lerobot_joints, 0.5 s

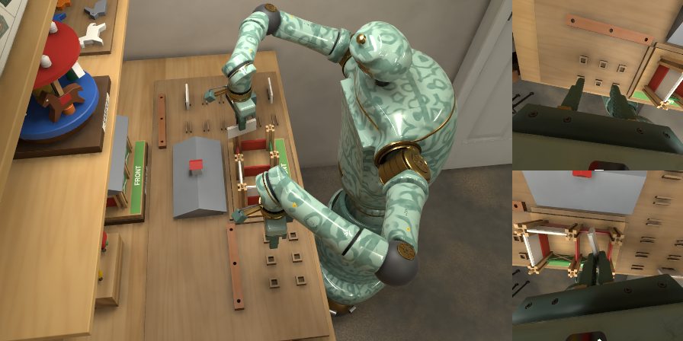R joints 121 18 -90 91 -111 117 16, 484 -41 208, 1 0 -100, 32 -95 0, 7. L joints 136 66 -107 111 151 -123 87, 442 338 205, 1 0 -100, -1 -100 0, 46. Torso joints 259. Base. Camera 540 874 1193, -7 -60 -80, -99 11 0
{"right_j1.pos": 120.7, "right_j2.pos": 17.7, "right_j3.pos": -90.2, "right_j4.pos": 90.8, "right_j5.pos": -110.8, "right_j6.pos": 117.0, "right_j7.pos": 16.3, "right_grip.pos": 6, "left_j1.pos": 136.4, "left_j2.pos": 66.0, "left_j3.pos": -107.3, "left_j4.pos": 111.0, "left_j5.pos": 150.7, "left_j6.pos": -122.9, "left_j7.pos": 86.6, "left_grip.pos": 42, "t1.pos": 259.0, "forward.pos": 0.0, "left.pos": 0.0, "turn_left.pos": 0.0}

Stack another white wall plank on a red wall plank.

{"right_j1.pos": 118.3, "right_j2.pos": 9.5, "right_j3.pos": -86.5, "right_j4.pos": 91.3, "right_j5.pos": -112.6, "right_j6.pos": 117.7, "right_j7.pos": 42.5, "right_grip.pos": 0, "left_j1.pos": 136.3, "left_j2.pos": 66.0, "left_j3.pos": -107.3, "left_j4.pos": 111.0, "left_j5.pos": 150.6, "left_j6.pos": -122.9, "left_j7.pos": 86.5, "left_grip.pos": 42, "t1.pos": 258.9, "forward.pos": 0.0, "left.pos": 0.0, "turn_left.pos": 0.0}
